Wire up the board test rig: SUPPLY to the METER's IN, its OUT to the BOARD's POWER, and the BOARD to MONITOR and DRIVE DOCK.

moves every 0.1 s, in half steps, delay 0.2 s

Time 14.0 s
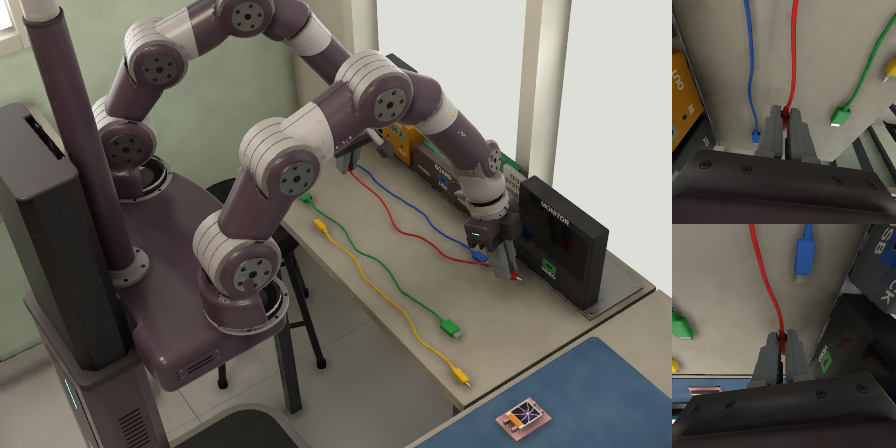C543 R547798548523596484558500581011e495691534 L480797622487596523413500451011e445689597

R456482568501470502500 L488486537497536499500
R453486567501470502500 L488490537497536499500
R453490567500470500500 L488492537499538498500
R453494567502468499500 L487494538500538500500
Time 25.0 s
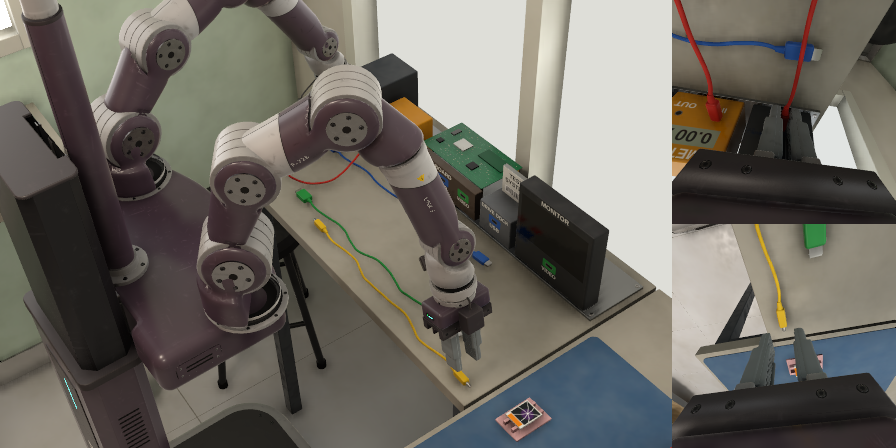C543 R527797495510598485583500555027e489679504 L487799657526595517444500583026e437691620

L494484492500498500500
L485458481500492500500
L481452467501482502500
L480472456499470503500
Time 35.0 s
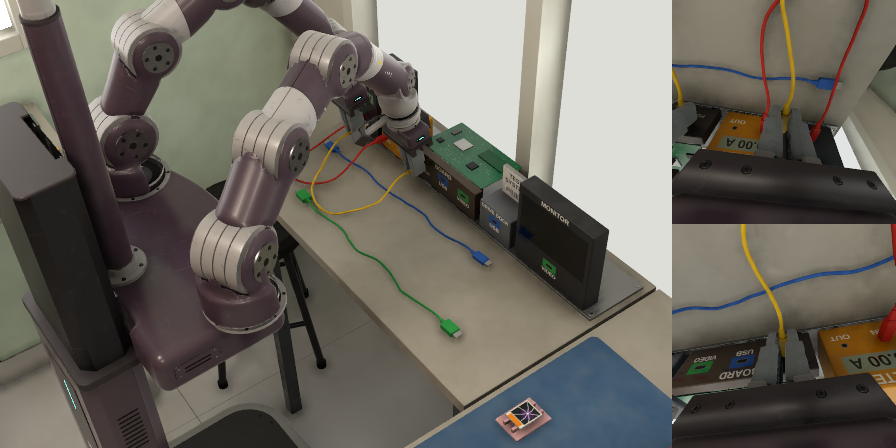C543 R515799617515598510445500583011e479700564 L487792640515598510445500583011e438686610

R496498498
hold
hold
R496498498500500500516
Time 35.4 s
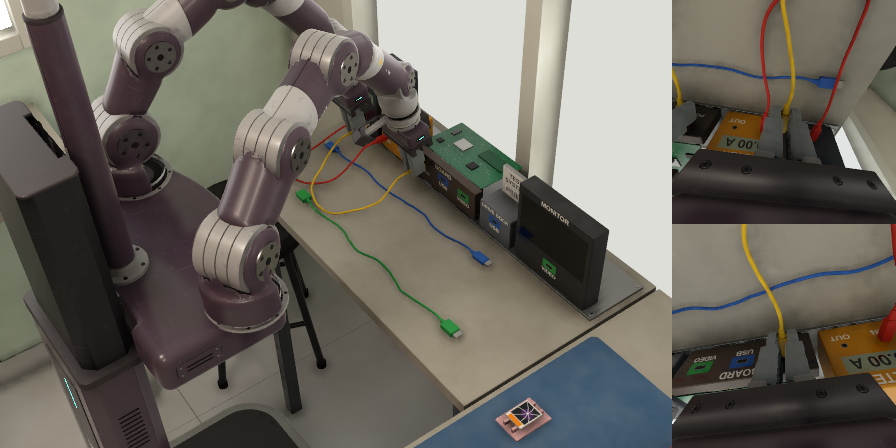C543 R515799617515598510445500583011e479700563 L488792640515598510445500583011e437686610

hold
hold
hold
R498484489500502500500
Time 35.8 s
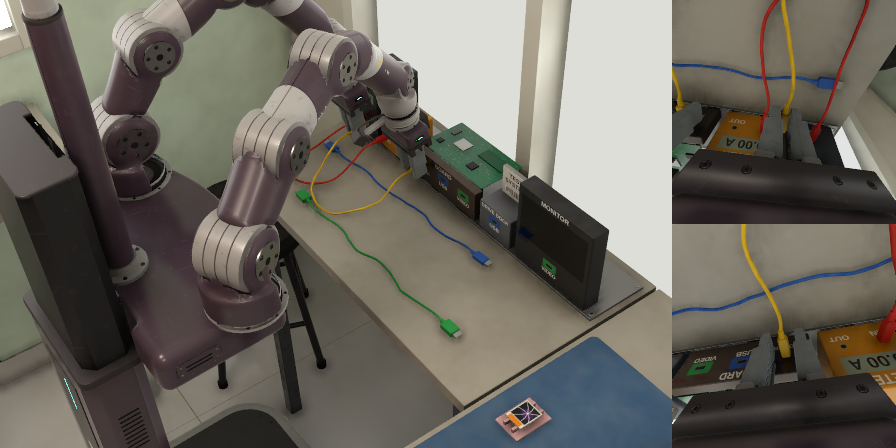C543 R515799616515598510445500583027e478700563 L487792640515598510445500583011e437686610

R492456474502508499500
R492452455502518499500 L510500486
R500472438502528499500 L526506463
R506492426502534499500 L541514449
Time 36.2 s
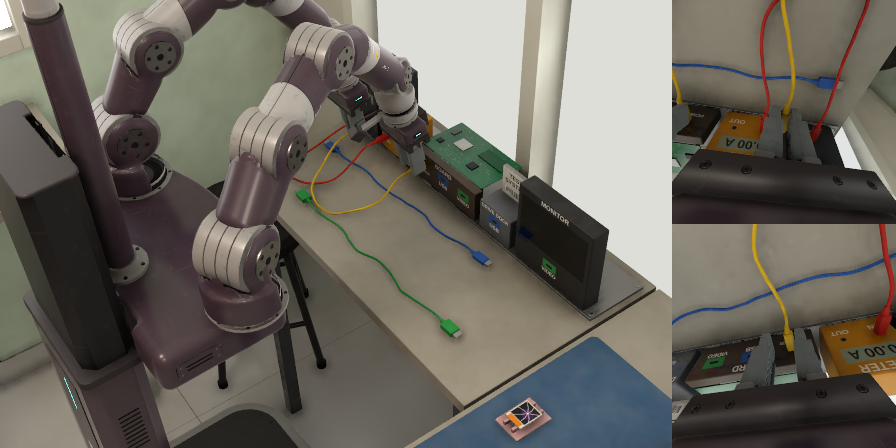C543 R514792611517598510451500587027e477693559 L488793639515598510445500583011e438686609

R508498422501538497500 L545520448
R507498423499538498510 L541520461499500498500
R507498423499536498500 L534522475
R505498425501536497500 L528516491
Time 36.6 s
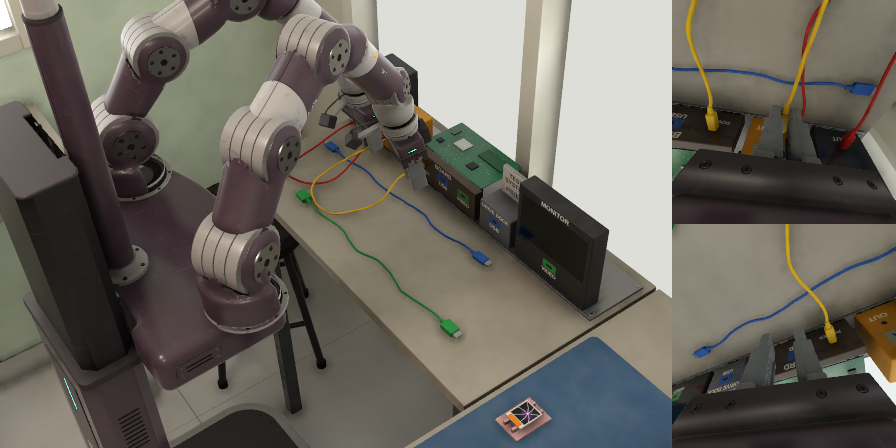C543 R515791595520598505476500597027e476686552 L497797629514598510444499583011e445690605

R505498425501536497500 L522506504
R507498423498538497500 L516500509
R507500423498538497500 L510498508
R507500423498538497500 L510496508
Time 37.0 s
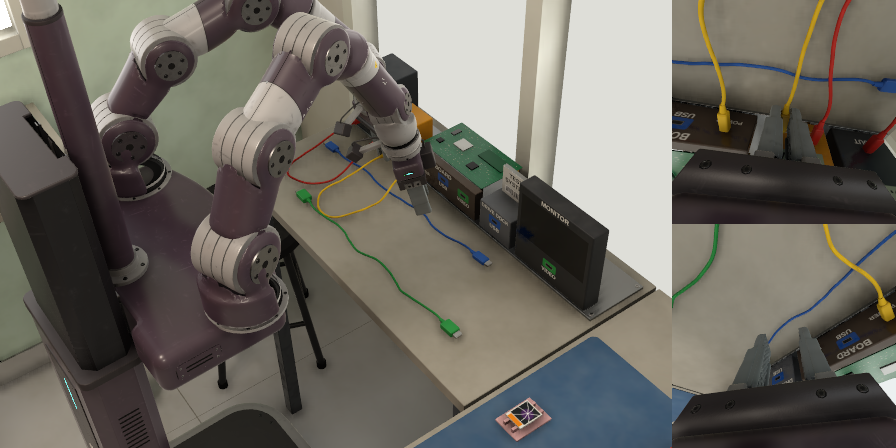C543 R517791579523597500503500600037e476682544 L503799629515598510444500583011e448694605

R507498423498536497500 L513498508501500497500
R506498422498536497500e507488474 L517498511502500496500
R507498423499536498500e507490474 L522498514504500495500
R508500425499536498500e506494472 L524498515
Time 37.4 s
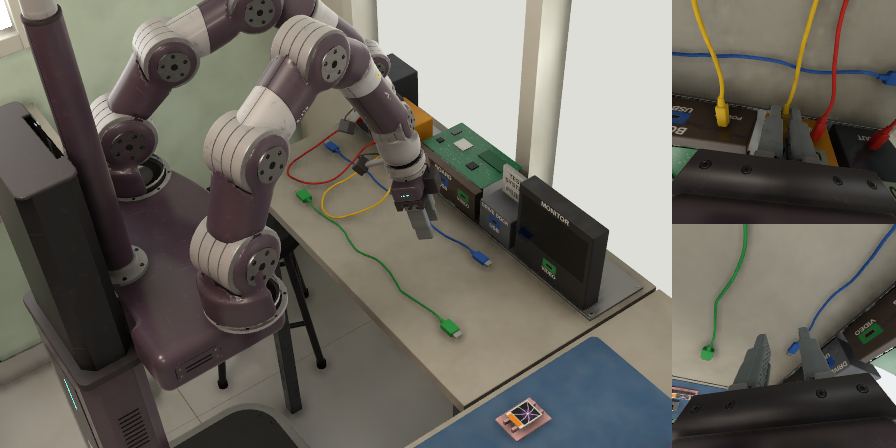C543 R518791562525597492531500595037e477679538 L504799630514599510445500583011e449696606

R508504425496538498500e504494473
R508504425496538498500e508496476 L517498511503500493500
R509506427496536498500
R509512427496536498500
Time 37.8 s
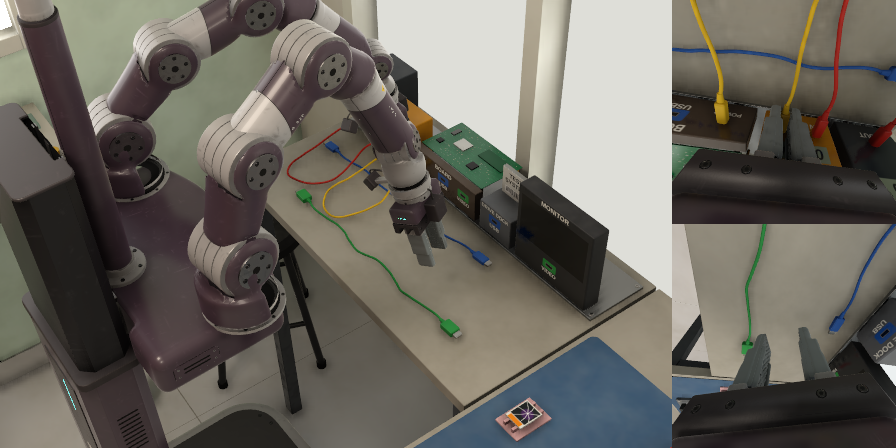C543 R519791545523596485556500583037e478678531 L505799631514598510445500583011e450697606

R508516425496538498500
R508516432496534498500
R507516442496528498500
R505510461497520499500
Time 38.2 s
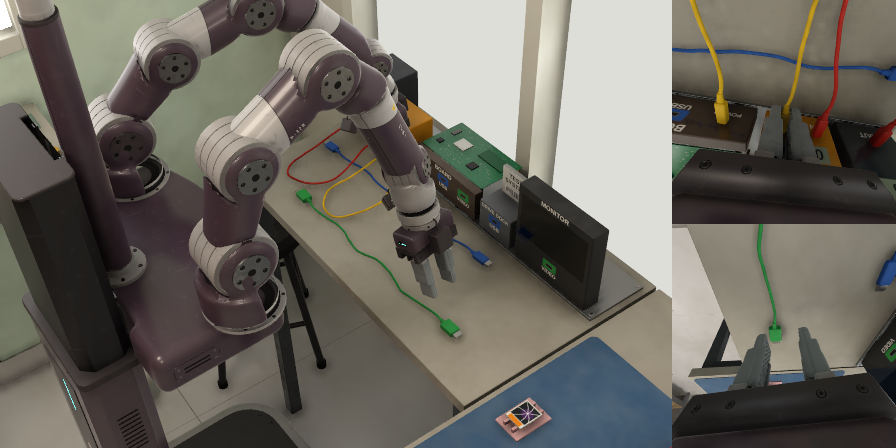C543 R521794529519595477576500565037e481679526 L505799631514598510445500583011e450697607

R503504483
hold
R502500503499500498500
hold
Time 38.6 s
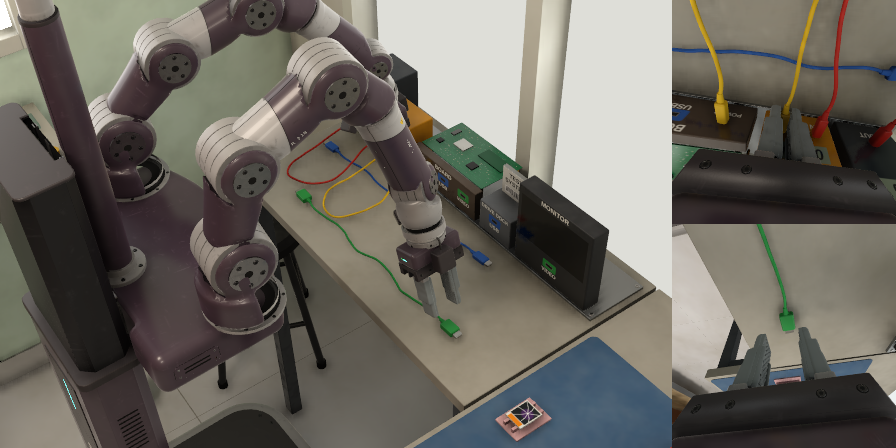C543 R521796523518595475582500558037e483680524 L505799631514598510445500583011e450697607

hold
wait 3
R505502504
R506502506
hold
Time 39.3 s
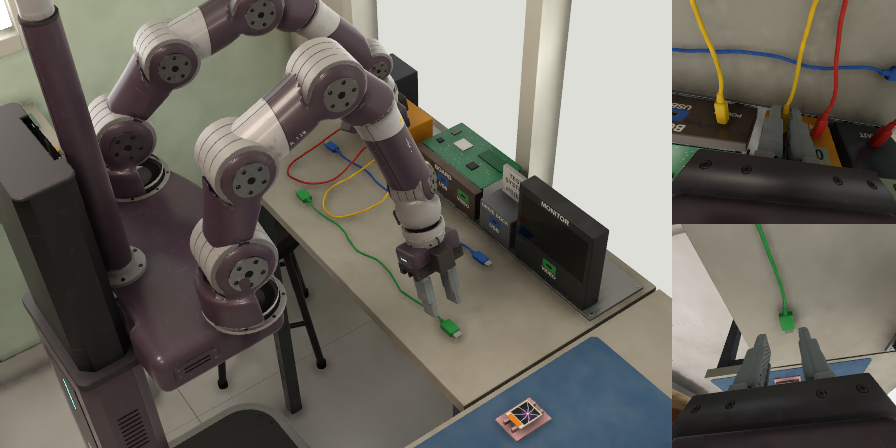C543 R521796523518595475582500558037e483680524 L505799631514598510445500583011e450697607

hold
hold
L512498507
L507498503502500496500
L502498499501500497500
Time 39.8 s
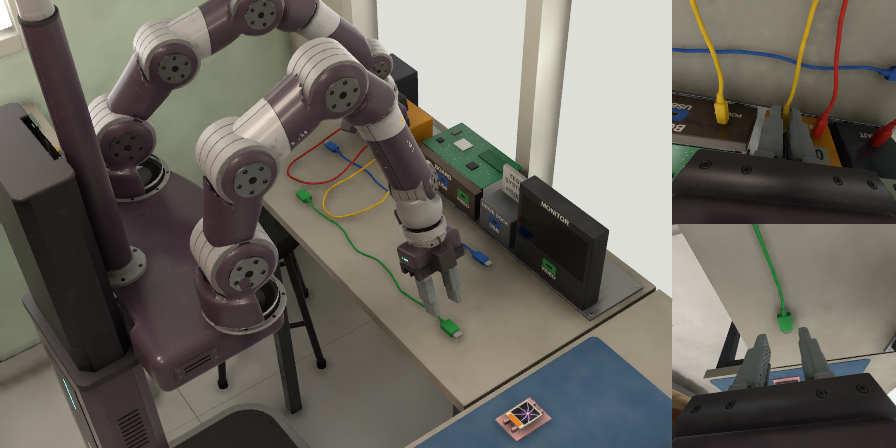C543 R522796524518595475582500558037e483681524 L505799631515598510445500583011e450697606

L498498497500500500500
hold
L496498498
hold
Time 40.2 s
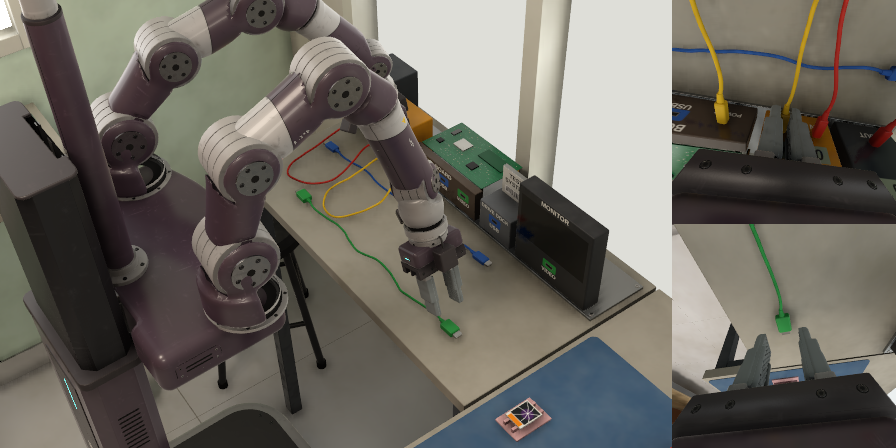C543 R522796524518595474582500558037e483681524 L505799631514598510445500583011e449696606

hold
L498498497500500500516
hold
L496498498
hold
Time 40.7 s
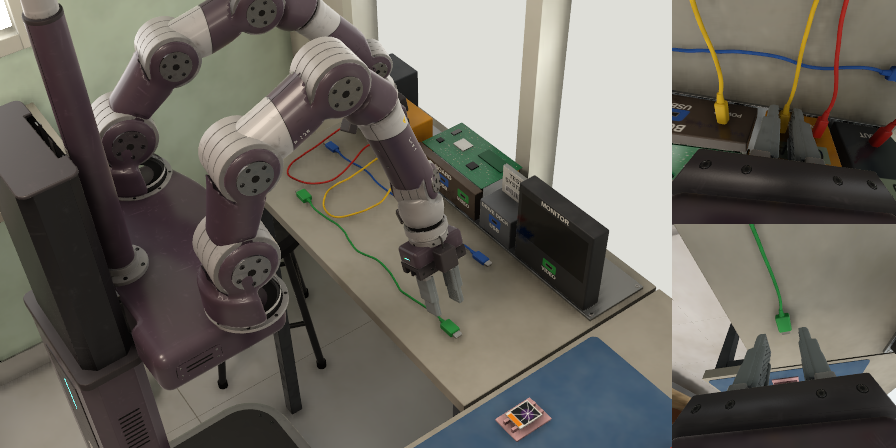C543 R522796524518595474582500558037e483680524 L505799631515598510445500583027e449696606

L491484497500496500500
L479456490500490500500
L470452487499480498500
L464472486500470500500
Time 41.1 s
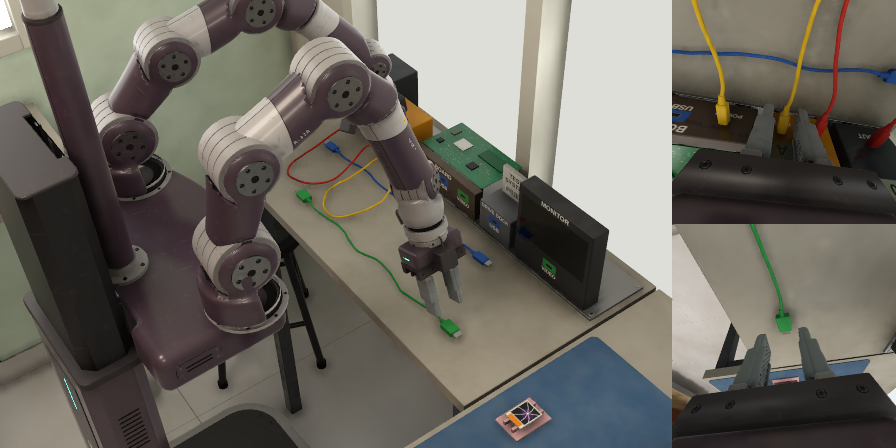C543 R522796524518595474582500558037e483680524 L504797630514598510443500582027e447692604

L464490486500466500500
L464498486498464501500
L462498487498464501510
L462498487500464500500
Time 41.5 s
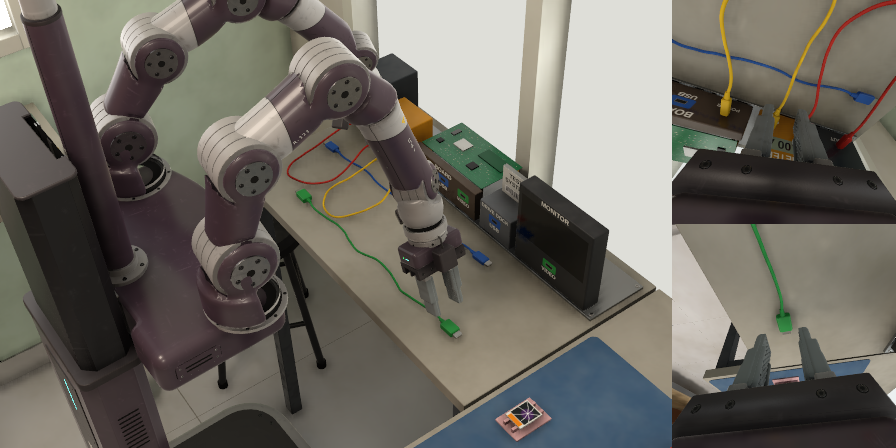C543 R522796524518595474582500558037e483680524 L496792627512598513426500567027e442687601

L461498485500462500500
L462498487500462500500
L462498487500464500500
L462498487498464501500
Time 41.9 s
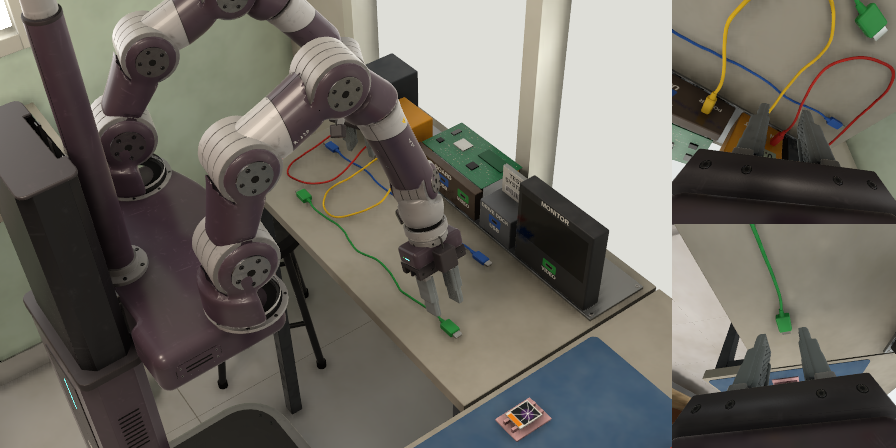C543 R522796524518595474582500558037e483680524 L488791624508598516410500543037e439684599

L461500485498464501500
L461500485500464500500
L461498485500464500500
L464498486500464500500
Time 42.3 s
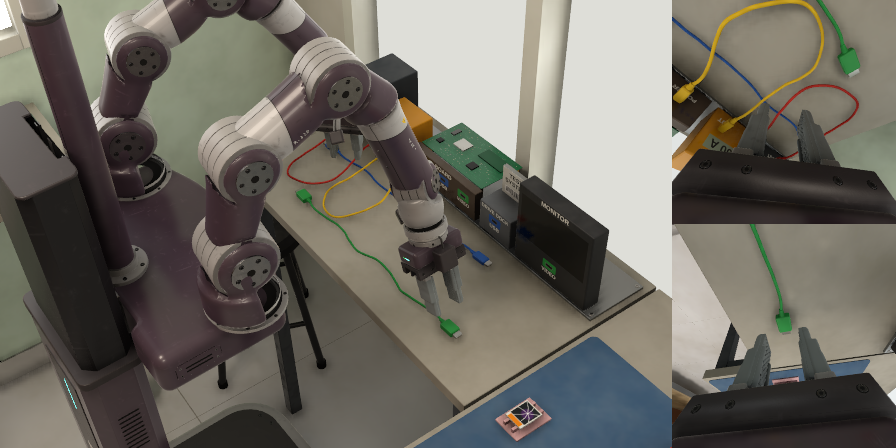C543 R522796524518595474582500558037e483680524 L480792621503598517401501517037e436681597

L462502487498462501500
L461502485498462501500
L463502484500464500500
L463506484501464502500
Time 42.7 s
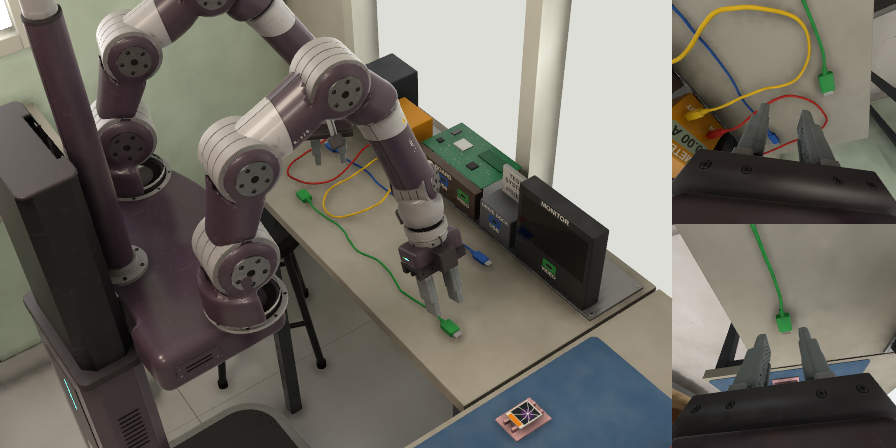C543 R522796524518595474582500558037e483681524 L472792618498598517401500488037e433680595

L462510487500464500500
L461514485500464500500
L467516486500466500500
L471514488498472501500
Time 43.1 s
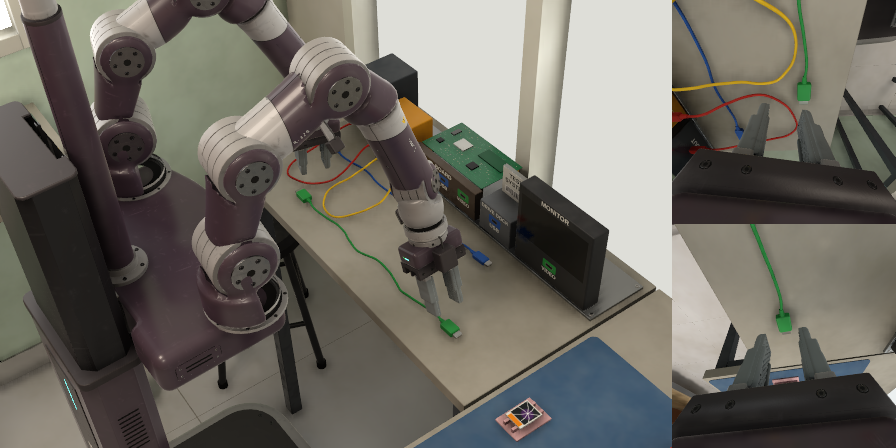C543 R522796524518595474582500558037e483681524 L464794615493598517408500461037e431680594

L477510491498482501500
L489504495500492500500
hold
hold
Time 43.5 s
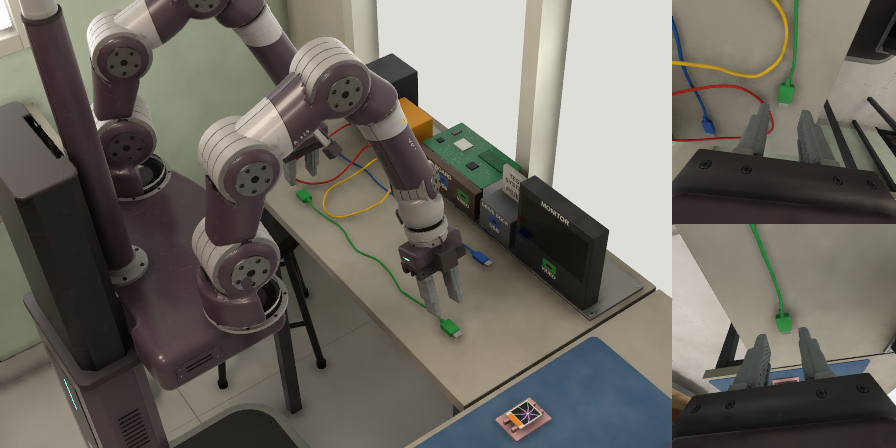C543 R522796524518595474582500558037e483681524 L458797612490598515417500445037e431680594

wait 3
L498498501
hold
L498498501
hold
hold
R500524500 L504524492500502500500
R503546501 L510546486500504500500
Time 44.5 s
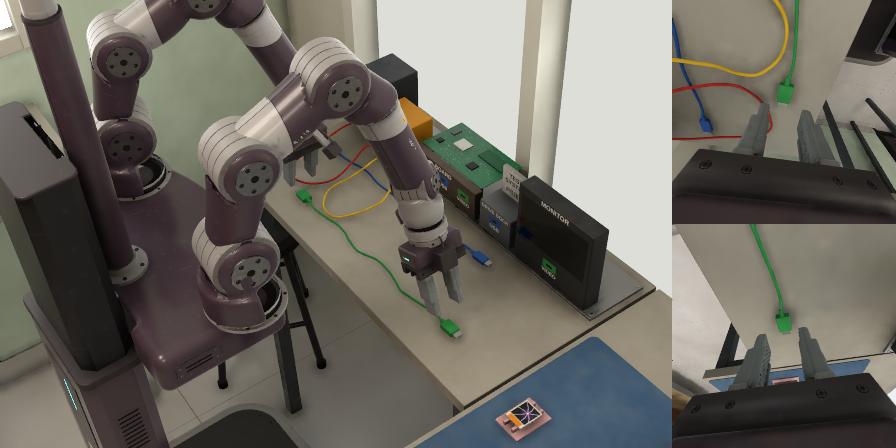C543 R522796524518595474582500558037e483681524 L459797613490598515417500445037e431680594

R504548499 L507550488
R500540500 L501542494
R496528501 L497530499
R496516501500498500500 L497518499
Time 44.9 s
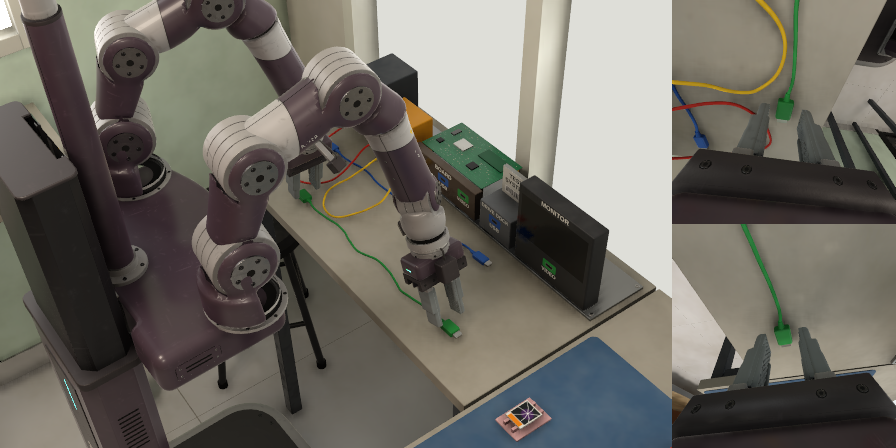C543 R523806524518595474582500557037e488688527 L460806611490598515416499446037e438688594

R497508499 L497508499
hold
R497508499501500502463 L499504498500500500464
hold
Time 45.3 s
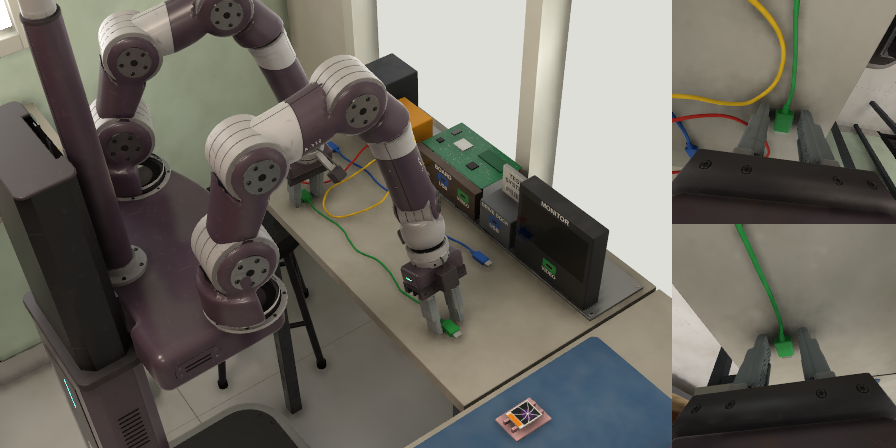C543 R523808524518595474581500558037e489690527 L460809611490598515416500446036e439689595

hold
hold
hold
hold
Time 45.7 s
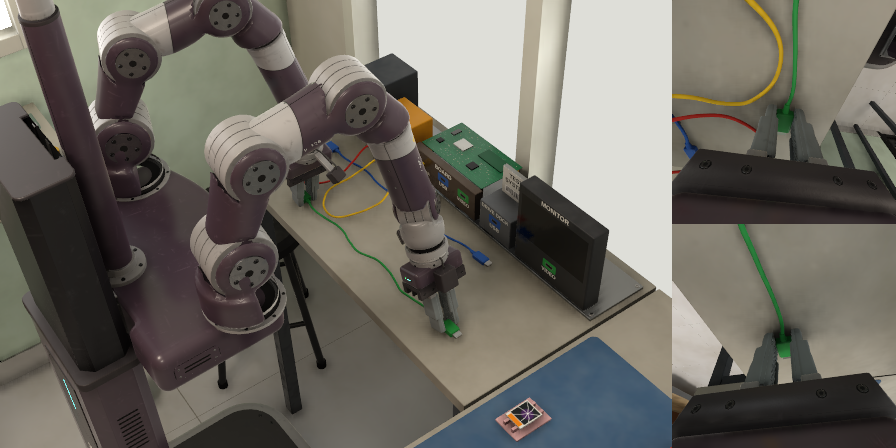C543 R522808524518595474581501558020e489690527 L460809610490598515416500446020e439689595

R509476499502494499500 L510474501500508500500
R516446499503486501500 L518444498500516500500
R522442497504476502500 L526442492500524500500
R526458499503468505500 L537458490500532500500
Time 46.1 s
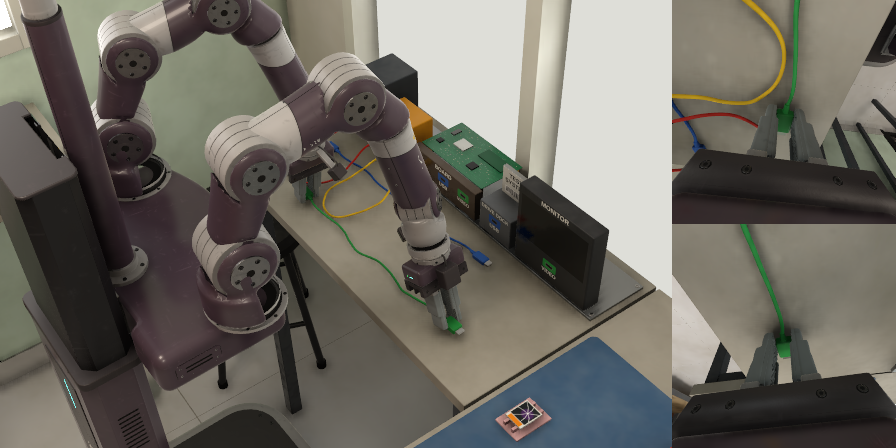C543 R525803524519595476578500562020e487685525 L462803610491598515413500452020e436685593

R532470501503466505500 L544470490500534500500
R534478501502466503500 L545478492500536500500
R532482498501464502500 L544482490500536500500
R532484498501464502500 L544486490500536500500
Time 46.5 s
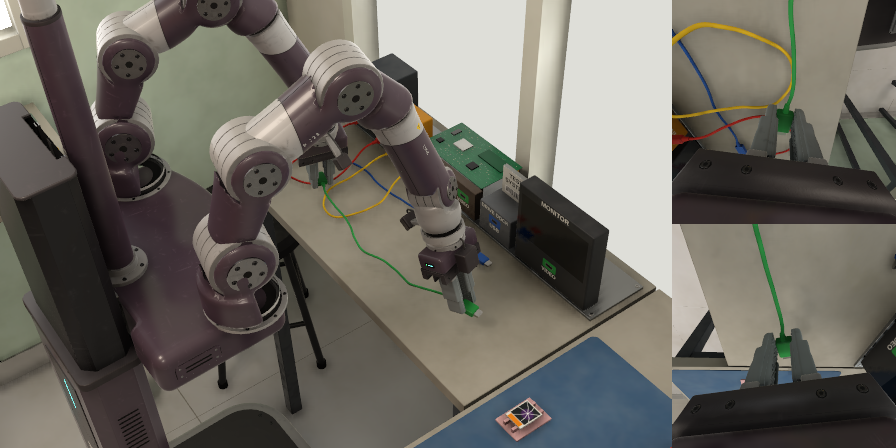C543 R531796524520597484560501580020e488680521 L472796608495598517403500476020e436682591

R531488499501464502500 L541490490499536498500
R531492499500464500500 L541492490499536498500
R531494499500464500500 L544496490502536499500
R532496498500462500500 L544498490502536499500
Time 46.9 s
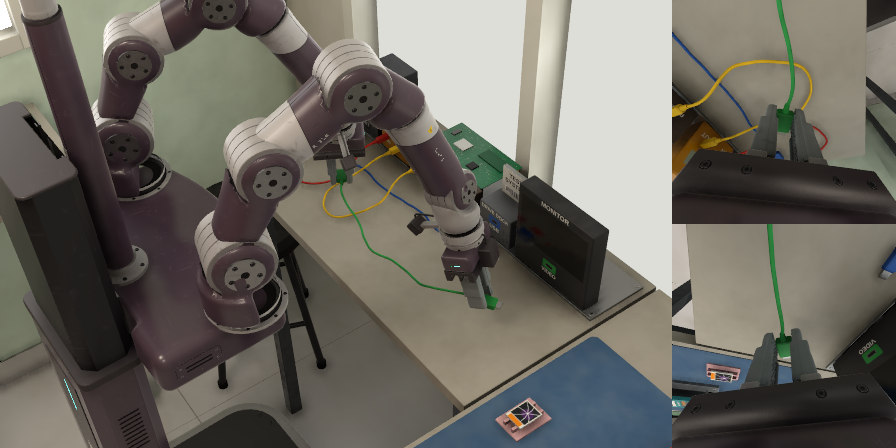C543 R538793524522597491536500593020e491679519 L481794606500598517400500503020e439683589

R532496498499462498500 L544498490499536498500
R531496499499464498500 L541498490499536498500
R531498499499464498500 L541498490499536498500
R531498499499462498500 L541498490500536500500
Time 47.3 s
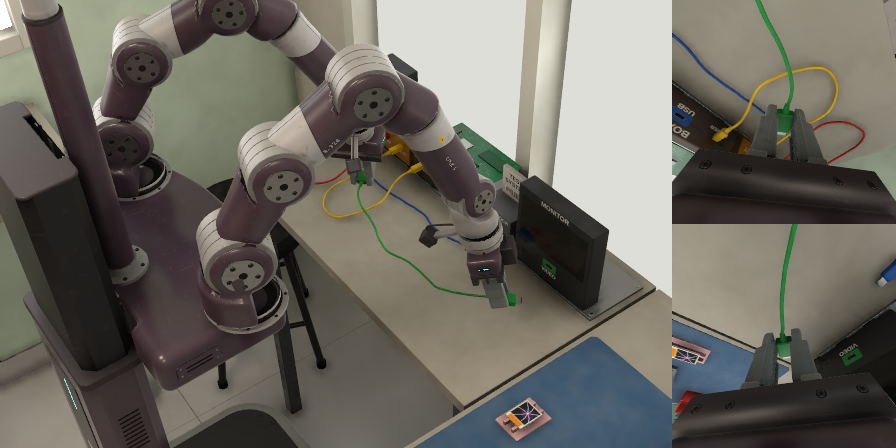C543 R546793524523597498509500600020e495680516 L492794604505598517405500531020e443685588

R531496499499464498500 L544498490500536500500
R529496497501464497500 L541498490499534498500
R531496499501464497500 L541496490501536497500
R531494499501464494500 L541496490502536499500
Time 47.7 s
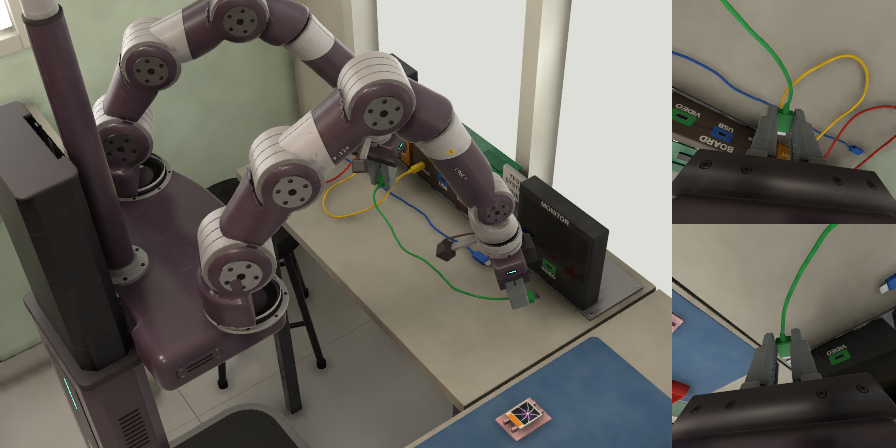C543 R553793524524597505481500598020e499682514 L502793601509598514417500555020e447688588

R529494500500462493500 L542494491500536500500
R529492500502464492500 L539494491499534498500
R524492501503470493500 L535492491499530498500
R518494498501476494500 L526494492500524500500
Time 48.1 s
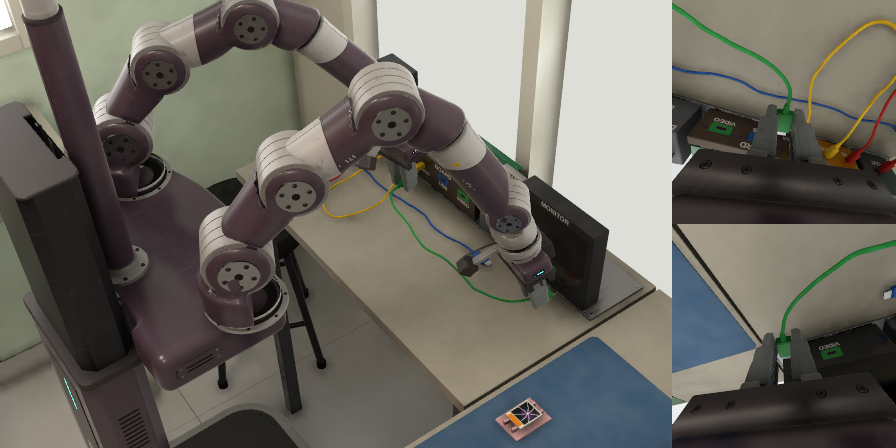C543 R561792524525596513455500589020e502684511 L511793599513598512435500576020e451692587

R509496499501486497500 L514496496500514500500
hold
hold
hold
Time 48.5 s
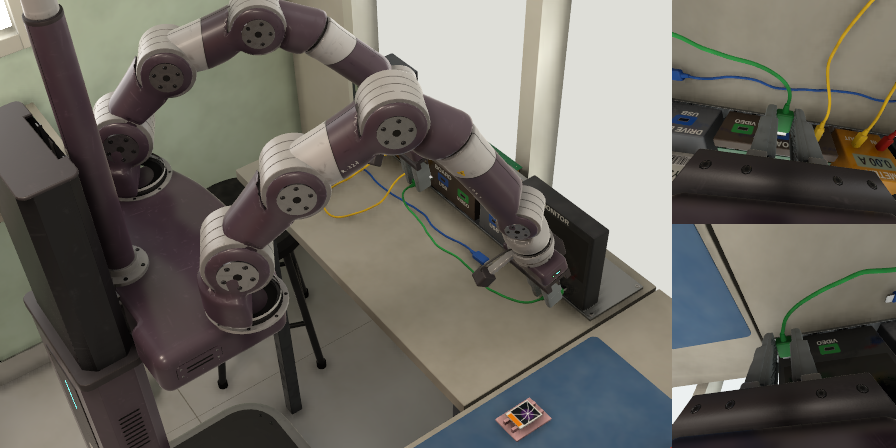C543 R563792524526595517445500583020e503685510 L516792597514599510445500583020e452693587

hold
hold
R494496499
R492496498
hold
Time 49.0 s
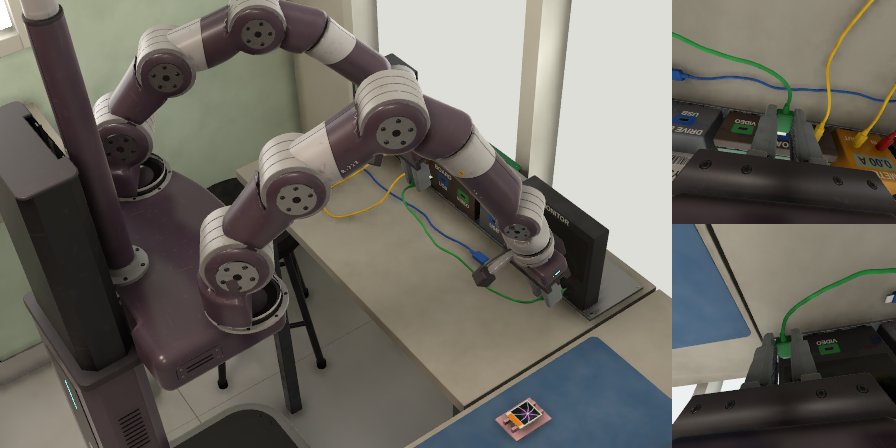C543 R563791524526595517445500583020e502685510 L516792598514599510445500583020e452693587

hold
L497498502
hold
R492500513 L506502491
R479506540 L523508470
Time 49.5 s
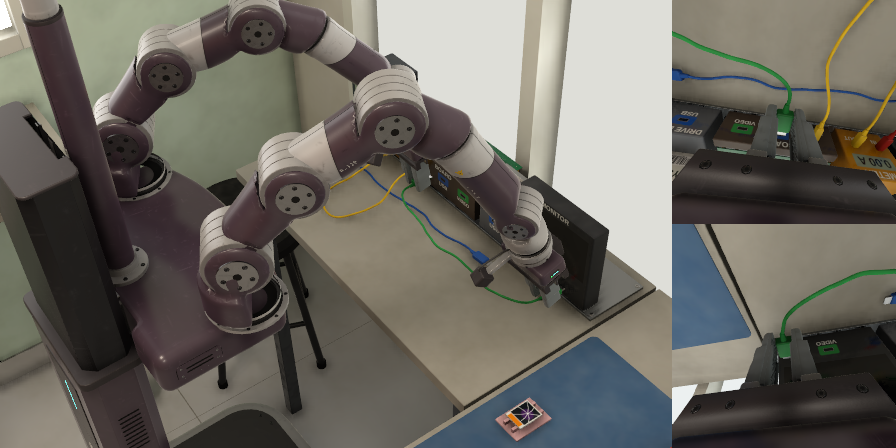C543 R563791524526595517445500583020e502685510 L515792598514599510445500583020e452693587

R472512559 L536518457
R473520561 L540524459
R483522554 L536526471
R499518542502500499500 L531518489
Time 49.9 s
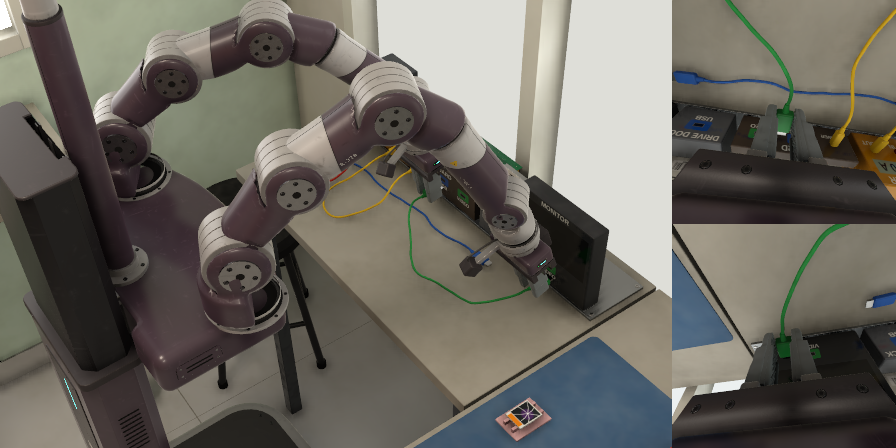C543 R558795534526595516445500583020e502685516 L523796590514599510444499583020e458700583

R507512529 L523510502
R511504517 L516502509
R512498511 L512498511501500497500
R511496509 L511498509
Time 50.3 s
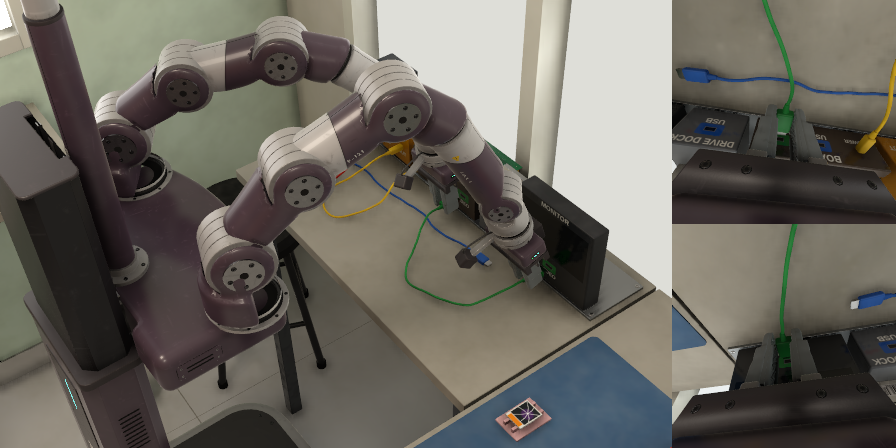C543 R559798541526595517445500584020e504688520 L529799589514599510445500583020e461707583

R509498511502500499500 L510498508
R513498513502498496500 L512498511501500497500
R519498514 L517498515501500494500
R524496518502500496500 L522498519503500493500
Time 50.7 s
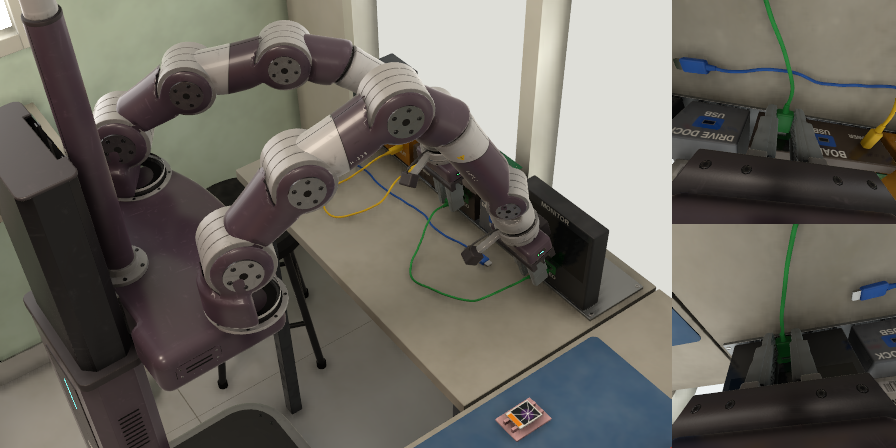C543 R562798543526595518445500583020e505690521 L531799591515598510445500583020e462709584

R524498518503500493500 L524498518
R520496516503500493500 L520498516504500495500
hold
hold
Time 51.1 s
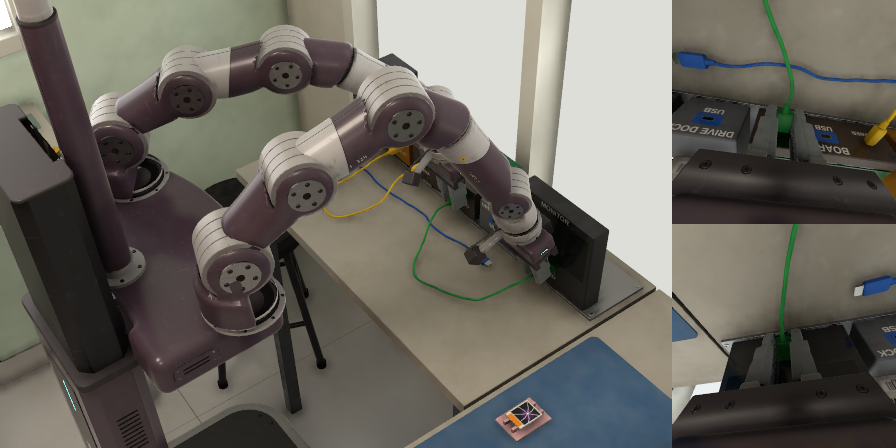C543 R563798543527595518445500583020e506691522 L532799591515598510445500583020e463711584

R512496511502500496500 L512498511501500494500
R506496506502500499500 L506498506501500497500
R499496503500500500500 L499498503
R496496501498500501500 L494498499499500498500
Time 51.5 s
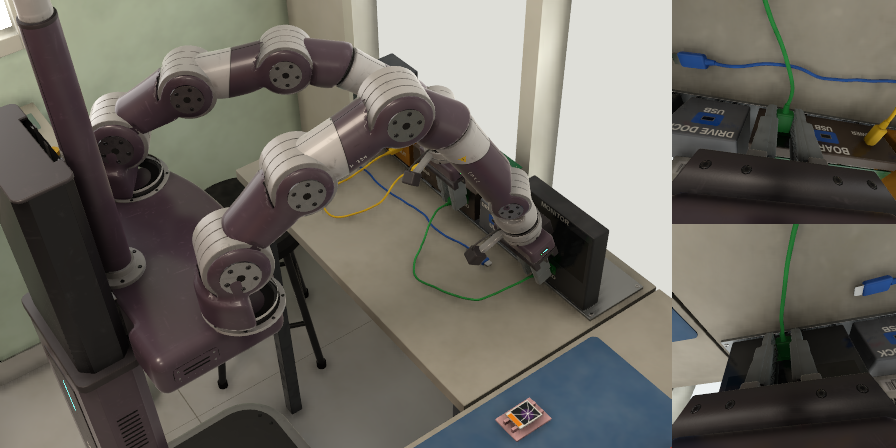C543 R563798543526595518445500583020e505691521 L532799591515598510445500583020e463710584

R493496500 L493498500
hold
hold
R496498501500500500516 L493498500501498502516
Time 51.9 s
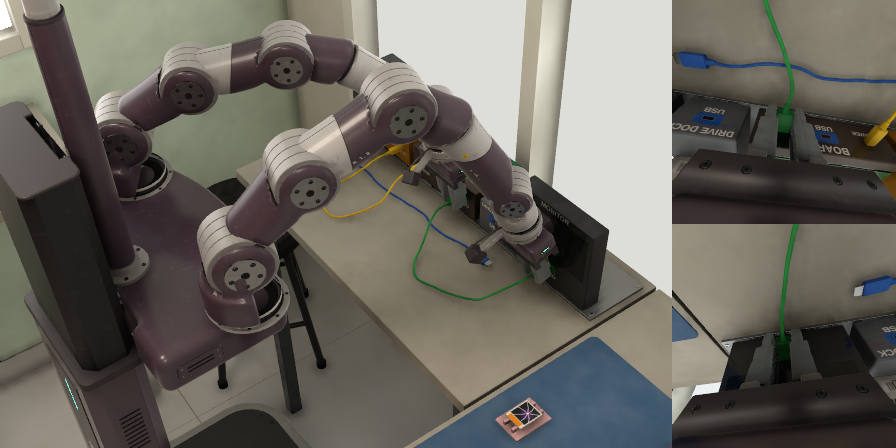C543 R563798543526595517445500583020e505690521 L532799591515598509445501583020e462708584

hold
L496498501500500500500
hold
R493484500500504500500 L489482502500498500500
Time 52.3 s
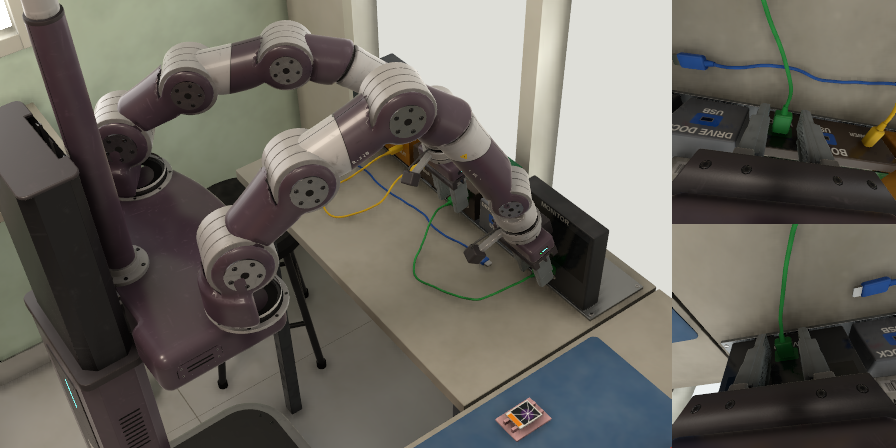C543 R562798543526595517445500583036e505690521 L531799591515598510444500583036e462709584

R484458498500510500500 L476454507500492500500
R478452503500518500500 L455450523499484498500
R478470510499528503500 L436472545499472498500
R479490516499534503500 L431492558499466498500
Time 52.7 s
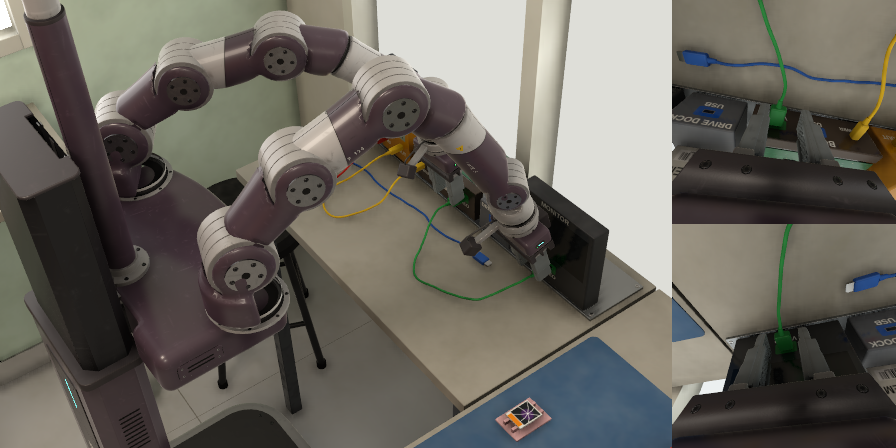C543 R560792543527595515452500588036e500685521 L526792593515598510439501579036e458700585

R483500518499536503500 L434500560497464499500
R483500518501536504497 L442500553498462501497
R481500515501536504500 L446498545500462500500
R481498515499536503500 L452496539500462500500
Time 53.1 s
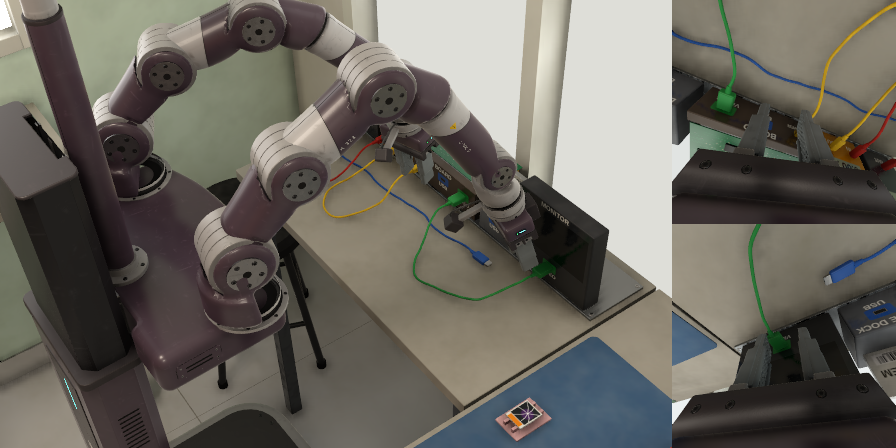C543 R556791546527596507477500597033e498684526 L512792606513598513420502560033e451693591

R479498516499536503500 L455498537499462498500
R479498516501536504500 L460498534499464498500
R482500517502536503500 L465500530500464500500
R482500517502536503500 L470498527500464500500
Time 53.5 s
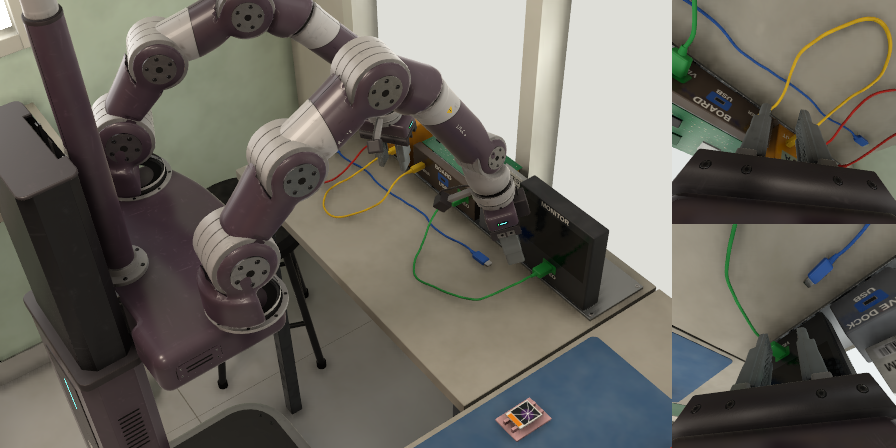C543 R552791550526597499504500600033e496684530 L503791614510598515406504535033e446689594

R481500515501536504500 L469498525501464497500
R479498516501536504500 L469498523501462497500
R479498516502536503500 L473498520500462500500
R479500516502536503500 L477498520500464500500
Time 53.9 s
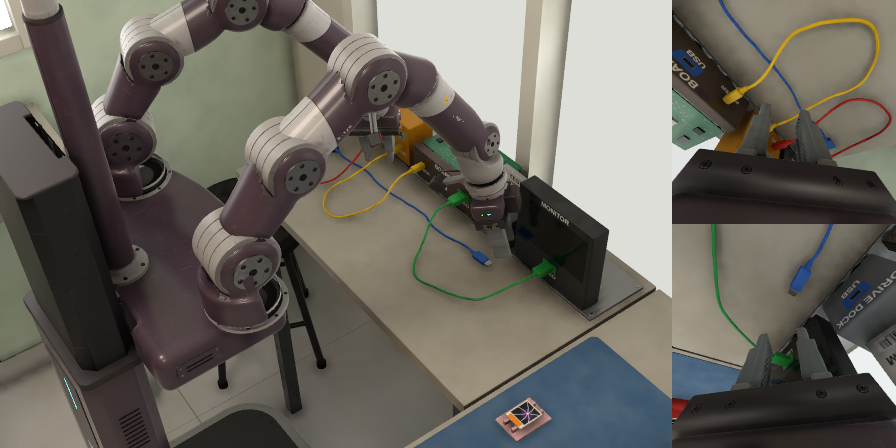C543 R549791553522597492531500595033e495685534 L496792620506598517400505507033e444688596

R479502516502534503500 L481498518501464497500
R481504515501534502500 L481498515501464497500
R481506515501536502500 L483498511502464499500
R481510518502536503500 L487498506502464499500
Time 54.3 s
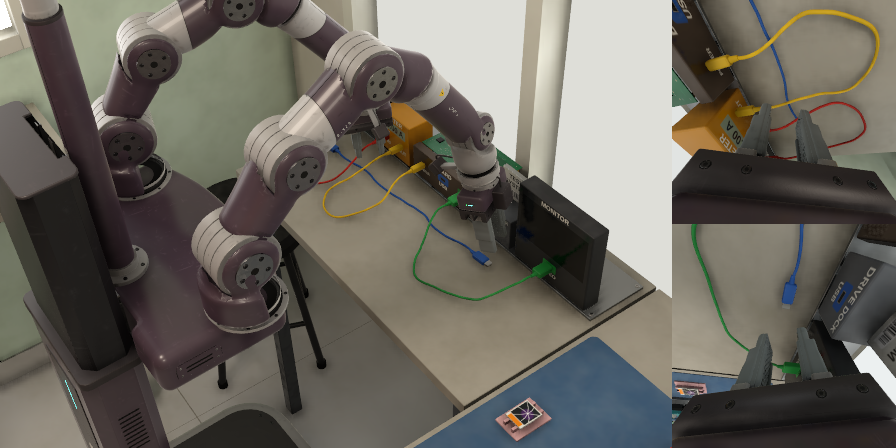C543 R545792557517598488556500583033e494686537 L492791624503598518402507479033e443687598

R479514516504534502500 L491498504501464497500
R481514515504532502500 L493500504501466497500
R484514513504528502500 L492498503500472500500
R488510508501518502500 L494498502500482500500
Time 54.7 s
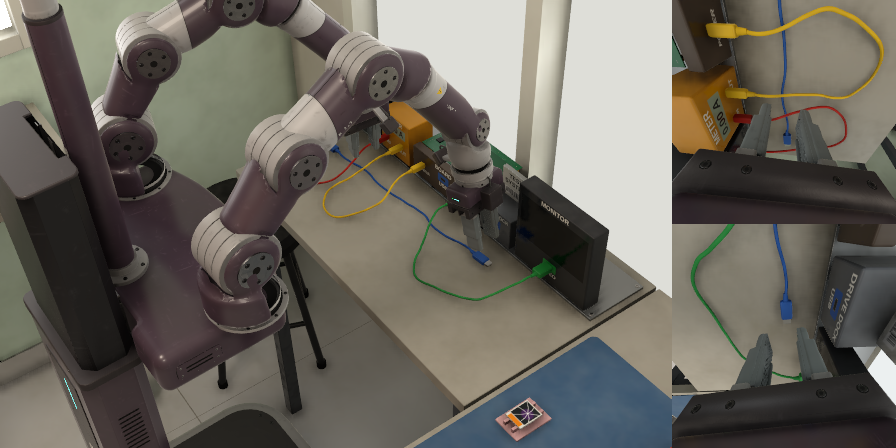C543 R541795560512598486576500565033e494689540 L490791625499598519412508453033e443688599

R495502503
hold
hold
hold
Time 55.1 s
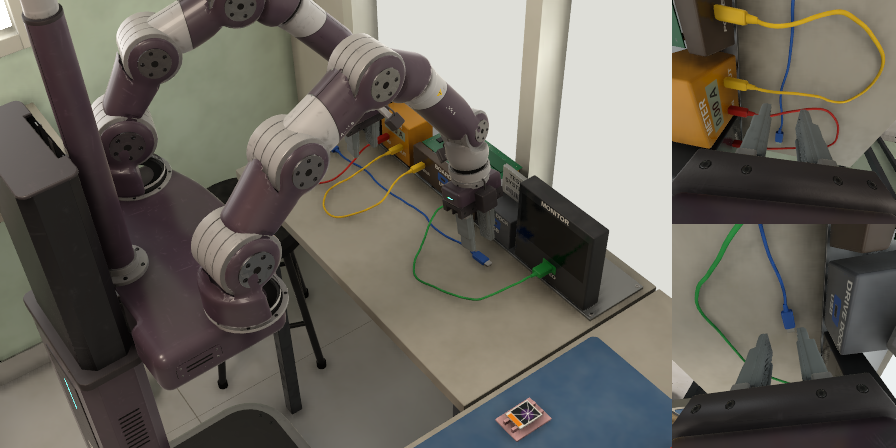C543 R539796562510598485581501559033e495690542 L490791625497598519416508447033e443688599

hold
hold
L499498498
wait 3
R500522507
R502546513502498499500
R502548511
R501540504500498500500
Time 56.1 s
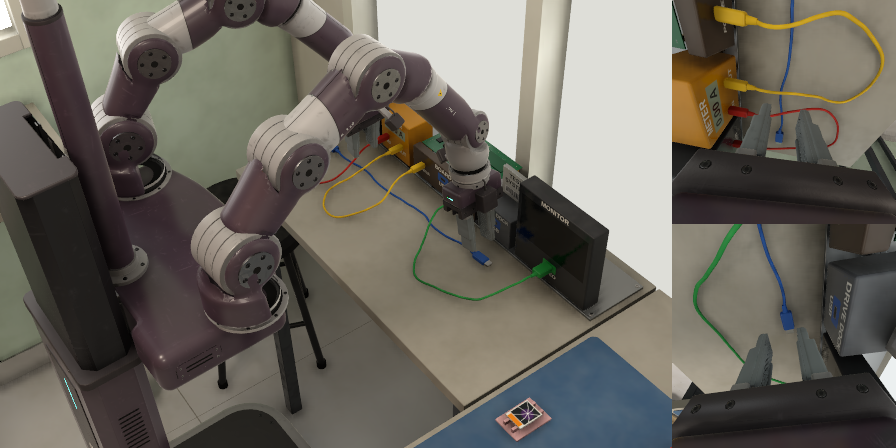C543 R540800563510598485581501559033e497694544 L490791625497598519416508447033e443688599

R497530499
R497518499
hold
R497504499502500499467
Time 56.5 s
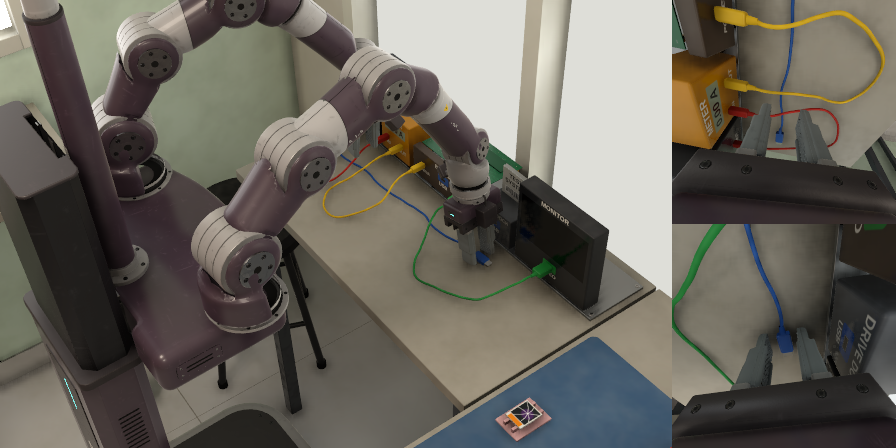C543 R540808564510598485580501560033e499699545 L490791625497598519416508447033e443688599

hold
hold
hold
hold
